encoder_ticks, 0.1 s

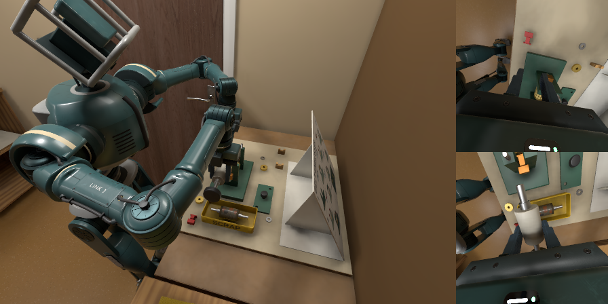R joints 93 23 -81 103 -85 99 -3, 407 -40 191, -1 0 -100, 100 -10 -1, 39. L joints 89 59 -82 122 -87 96 -32, 382 226 158, 1 0 -100, 100 -10 1, 34. Torso joints 438. Base. Camera 512 -564 715, -12 77 -63, 99 17 2
3102,2305,1126,3223,1082,3177,2013,39,3063,2716,1111,3434,1059,3139,1679,34,438,0,0,2048

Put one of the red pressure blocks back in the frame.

3112,2194,1120,3125,1074,3172,2024,31,3023,2828,1104,3459,1026,3107,1590,34,438,0,0,2048
